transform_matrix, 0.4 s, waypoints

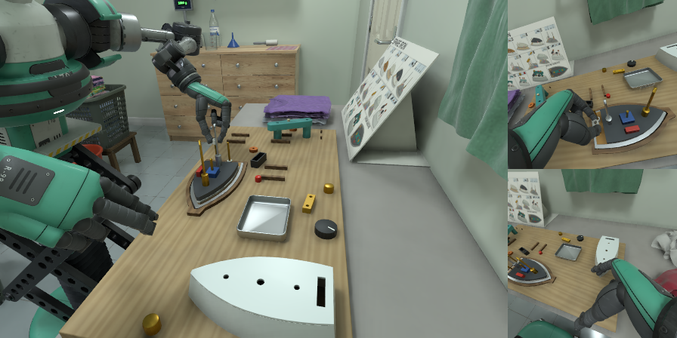R 419 -288 154, -17 57 -80, 98 2 -20, 96, tips 15 -9 124, 24 102 126, 7 103 125, -10 40 66, -21 39 60. L 430 79 98, 8 -37 -93, -98 -19 -1, 1, tips 16 -34 124, 16 -57 125, 7 -44 66, -10 -42 59, -21 -41 54. Base. Camera 669 -533 364, -21 85 -48, 98 21 -4
right matrix: 0.099 0.981 -0.170 0.419 0.821 0.016 0.571 -0.288 0.563 -0.196 -0.803 0.154; gripper: 0.096; thumb: 0.015 -0.009 0.124; index: 0.024 0.102 0.126; middle: 0.007 0.103 0.125; ring: -0.010 0.040 0.066; little: -0.021 0.039 0.060
left matrix: 0.169 -0.983 0.076 0.430 -0.912 -0.186 -0.366 0.079 0.374 -0.008 -0.928 0.098; gripper: 0.001; thumb: 0.016 -0.034 0.124; index: 0.016 -0.057 0.125; middle: 0.007 -0.044 0.066; ring: -0.010 -0.042 0.059; little: -0.021 -0.041 0.054
base: 0.000 0.000 0.000

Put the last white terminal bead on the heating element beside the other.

right matrix: 0.099 0.980 -0.170 0.419 0.821 0.016 0.571 -0.288 0.563 -0.196 -0.803 0.153; index: 0.024 0.103 0.126; middle: 0.006 0.103 0.125
left matrix: 0.170 -0.983 0.076 0.430 -0.912 -0.186 -0.366 0.079 0.373 -0.007 -0.928 0.088; gripper: 0.000; thumb: 0.016 -0.040 0.123; index: 0.017 -0.052 0.123; little: -0.021 -0.041 0.053
